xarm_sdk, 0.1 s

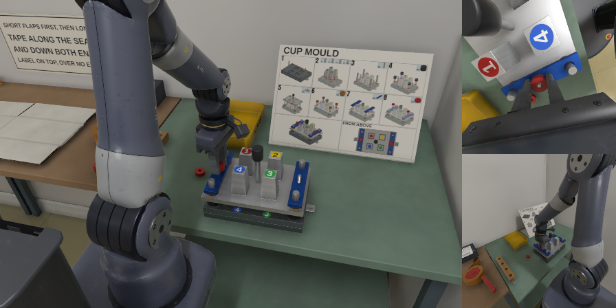R 373 -49 106, 0 -1 -100, -98 18 0, 28. Base. Camera -297 -297 681, 76 24 -61, 27 -96 -5
arm.set_servo_cartesian([372.9, -48.9, 105.7, -179.8, -0.3, -100.3])
arm.set_gripper_position(215)
base.move(0.0, 0.0, 0.0)

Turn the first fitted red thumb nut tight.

arm.set_servo_cartesian([373.1, -48.6, 105.5, -179.7, 0.2, -128.8])
arm.set_gripper_position(138)
base.move(0.1, 0.0, 0.0)
